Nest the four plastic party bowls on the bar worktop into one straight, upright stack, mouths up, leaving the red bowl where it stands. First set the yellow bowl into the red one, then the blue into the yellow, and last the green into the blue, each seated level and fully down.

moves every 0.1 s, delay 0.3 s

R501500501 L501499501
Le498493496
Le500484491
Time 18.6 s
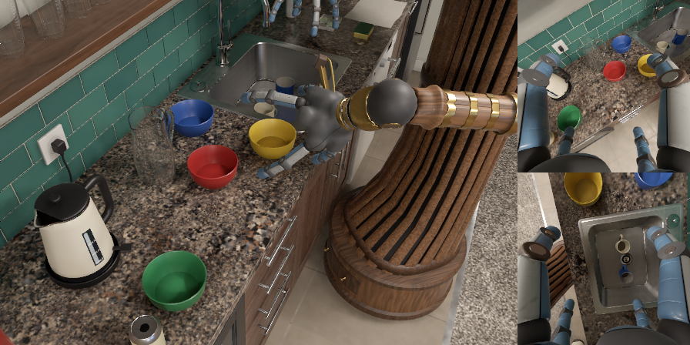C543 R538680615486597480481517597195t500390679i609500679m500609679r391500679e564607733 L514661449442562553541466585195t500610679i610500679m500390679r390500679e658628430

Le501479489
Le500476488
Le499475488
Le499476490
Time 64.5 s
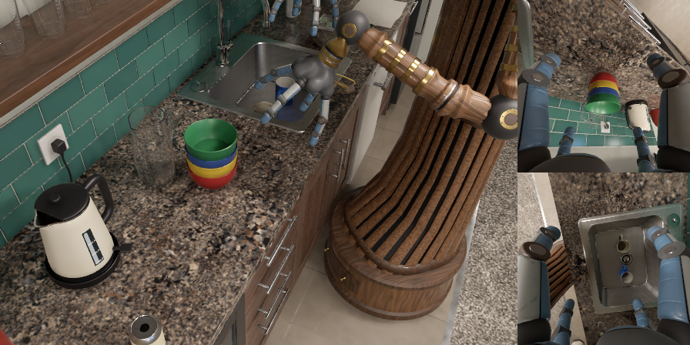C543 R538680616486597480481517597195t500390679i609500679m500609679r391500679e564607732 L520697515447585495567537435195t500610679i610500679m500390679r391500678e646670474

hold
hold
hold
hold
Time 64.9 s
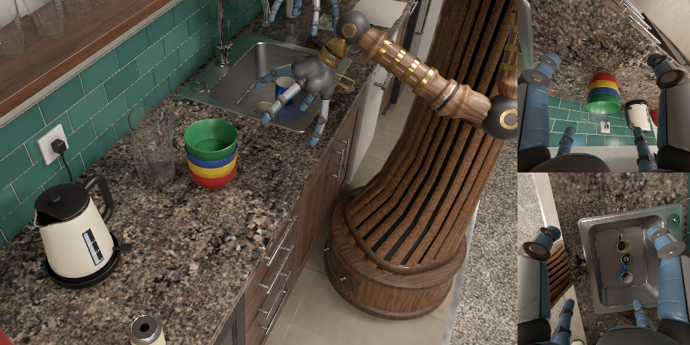C543 R538680616486597480481517597195t500390679i609500679m500609679r391500679e564607732 L520697515447585495567537435195t500610679i610500679m500390679r391500678e646670474

hold
hold
hold
hold
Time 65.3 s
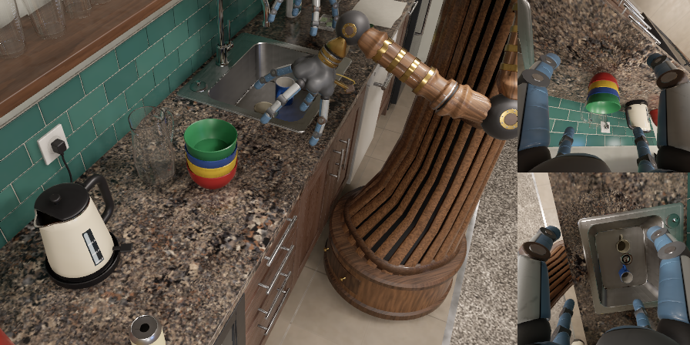C543 R538680616486597480481517597195t500390679i609500679m500609679r391500679e564607732 L520697515447585495567537435195t500610679i610500679m500390679r391500678e646670474

done
